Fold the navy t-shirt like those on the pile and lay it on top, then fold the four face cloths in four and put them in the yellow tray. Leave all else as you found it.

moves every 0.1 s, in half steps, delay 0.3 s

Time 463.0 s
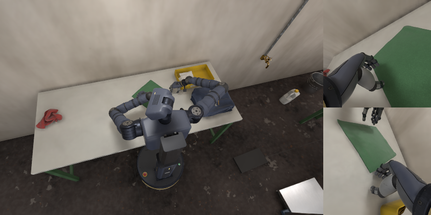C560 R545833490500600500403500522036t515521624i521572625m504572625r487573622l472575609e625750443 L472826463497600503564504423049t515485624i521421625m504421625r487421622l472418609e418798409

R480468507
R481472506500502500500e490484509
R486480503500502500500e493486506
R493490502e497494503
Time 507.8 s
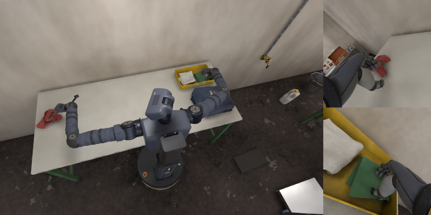C560 R623829538503600505475496597045t515517624i521577625m504577625r487577622l472579609e629760437 L311809418475597506594526477045t515483624i521423626m504424625r487423621l472421609e377752336

hold
hold
hold
hold
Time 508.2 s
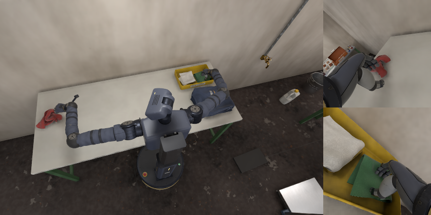C560 R623831538502600505475496597046t515517624i521577625m504578625r487577622l472580609e629761437 L311809418475597506594526477045t515483624i521423626m504424625r487423621l472421609e377752336

R502502501
hold
R500502500
R500504500
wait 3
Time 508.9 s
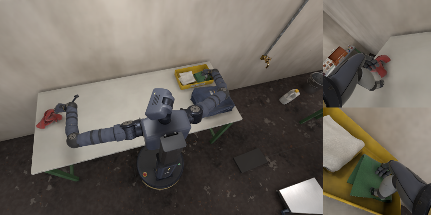C560 R623831538502600505475496597046t515516624i521577625m504578625r487577622l472580609e629761437 L311809418475597506594526477045t515483624i521423626m504424625r487423621l472421609e377752336

R495502502
R487502506500502500500
R481500510t500500501
R479500511502502501500
R481502512
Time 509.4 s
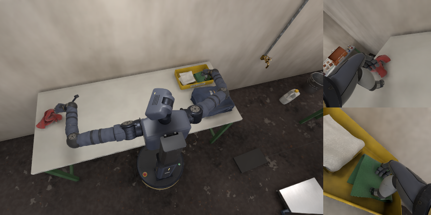C560 R623832538502600505475496597046t515516624i521577625m504578625r487577622l472580609e628761437 L311809418475597506594526477045t515483624i521423626m504424625r487423621l472421609e377752336

R481502512500502500500
R481500512500504500500
R481502512
R486502510500502500500t502503499
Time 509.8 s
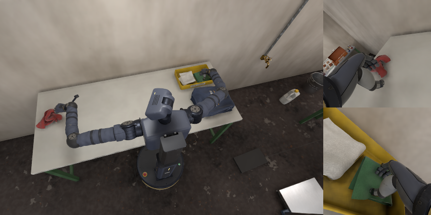C560 R619832540502600505477495597048t514515625i521577625m504578625r487577622l472580609e627761439 L311809418475597506594526477045t515483624i521423626m504424625r487423621l472421609e377752336

hold
hold
R498502499
Rm501500500
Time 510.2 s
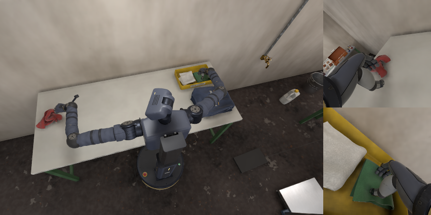C560 R615832543503600505479496598047t514515625i521577625m504577625r487577622l472580609e625761441 L311809418475597506594526477045t515483624i521423626m504424625r487423621l472421609e377752336

hold
hold
hold
hold
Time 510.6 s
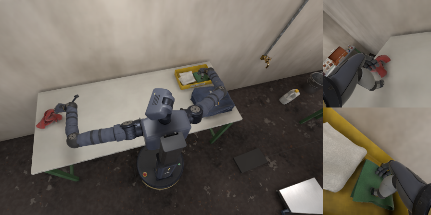C560 R615832543503600505479496598046t515517624i521577625m504578625r487577622l472580609e625761441 L311809418475597506594526477045t515483624i521423626m504424625r487423621l472421609e377752336

R500492500i500501501 L491504496499496502500
R500482500 L481512493500492504500t500499500i500501500r500501500
R499472502m499500500 L470520489502490507500
R501462503t500499500i500499499 L463522486501488509500t500498500i500502500l500501500
R502454501i500499499 L462526488500486511500t500499500m500501500r500501500
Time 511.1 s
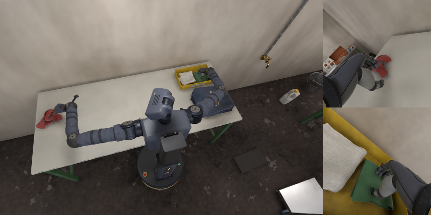C560 R615831543502600505479496598046t515517624i521578626m505578625r487577622l472580609e625761441 L309810418474596506594527479045t515483624i521423626m504424625r487423621l472421609e377752336

R501452498 L464528488502486511500
R498450495 L468528490501488509500
R493448489499500502500 L471526491500490506500
R488448481499500504500 L474526495500492506500
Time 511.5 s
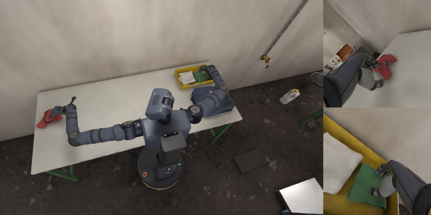C560 R615822543503600505479495598046t516517624i521577625m504577625r487577622l472580609e627758440 L301815415467594504593533488042t515482624i521425626m504424625r488424621l472422609e376756340

R484450475 L477526498502494507500
R482452469499500504500 L482526497502494505500
R479456466 L485526499500494504500
R477462465 L490526498
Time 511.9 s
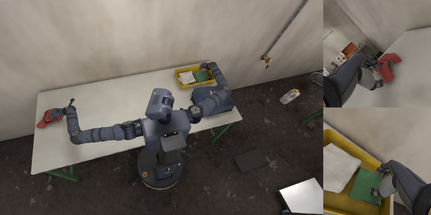C560 R613811540501600505479495598046t515516624i521577625m504577625r487577622l472580609e630755437 L295821413462592502592538494042t515482624i521425626m504425625r488424621l472422609e376761344

R475466465 L494528500
R475472465 L494526500
R476478467 L496522499
R478484474 L498516499
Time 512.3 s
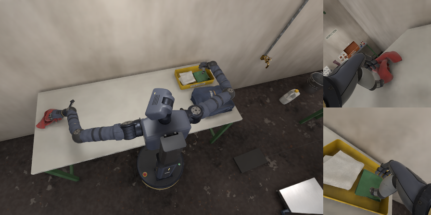C560 R608802532500600505479495598046t515516624i521577625m504577625r487577622l472580609e635752431 L292827413459591501591541497042t515482624i521425626m504425625r488424621l472422609e376765348

R484490481 L500512500
R491496490 L500508500
R499498497
hold
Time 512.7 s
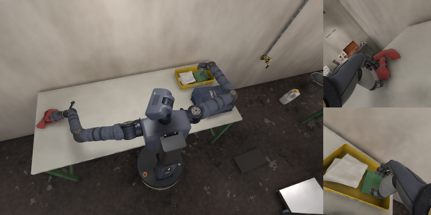C560 R603797526500600505479495598046t515516624i521577625m504577625r487577622l472580609e637751426 L291832413459591501591541497042t515482624i521425626m504425625r488424621l472422609e377768350

hold
Lt500497500i500503500m500503500r500503500l500503500
Lt501494499i500505499m500502499r500507500l500507500
Lt501487497i500508498m501503499r500507500
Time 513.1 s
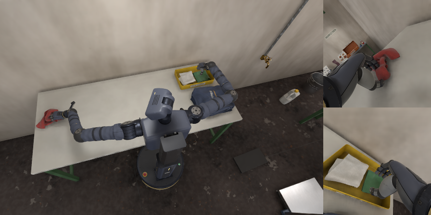C560 R603797525500600504479496598046t515516624i521577625m504577625r487577622l472580609e638751425 L291832413459591501591541497042t515482624i521425626m504425625r488424621l472422609e377768350

Lt501484497i500509498m501504499r500506500l500506500
hold
Lt501491498i499506499m500504499r500503500l500503500
Lt501493499i499505500m500505500r500503500l500503500
Lt500494499i500505500r500503500l500503500
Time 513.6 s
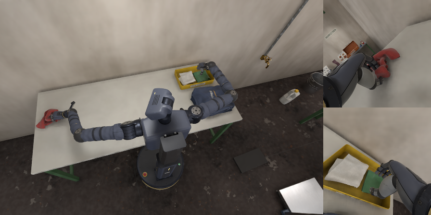C560 R603797525500600504479496598046t515516624i521577625m504577625r487577622l472580609e638751425 L291832413459591501591541497025t516470622i521433624m504428624r488431622l472429609e377768350

Lt500494499i500505499m500504500r500503500l500503500
Lt500494498i500507498m500505499r500504500l500504500
Lt501493498i500507498r500504500l500504500
Lm500504500
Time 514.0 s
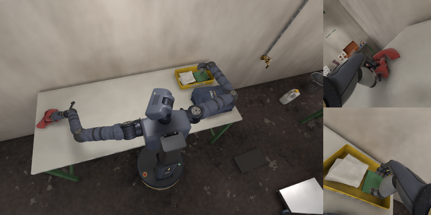C560 R603797525500600504479496598046t515516624i521577625m504577625r487577622l472580609e638751425 L291832413459591501591541497013t516463622i521437624m504433624r488435622l472433609e377768350

Li500507499r500502500l500502500
Lt500493498
Li499508498m500503499r500502500l500502500
Lt500491497i499508498m500504499r500502500l500502500
